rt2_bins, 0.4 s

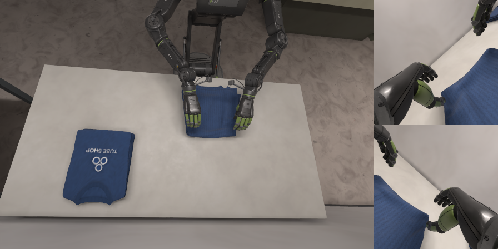R 740 -158 918, 41 8 -91, 89 18 41, 56, tips 15 11 125, 21 82 126, 4 82 125, -13 83 122, -28 85 109. L 746 58 907, 39 -8 -92, -89 21 -40, 57, tips 15 -11 125, 21 -82 126, 4 -83 125, -13 -83 122, -28 -85 110. Base. Camera 1030 -285 1740, -31 10 -95, 2 100 10

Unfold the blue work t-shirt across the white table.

0 122 128 129 129 127 128 125 128 132 128 128 124 128 128 124 128 128 124 128 128 124 128 122 129 130 129 127 128 121 128 125 128 128 132 128 128 132 128 128 132 128 128 131 128 128 128 128
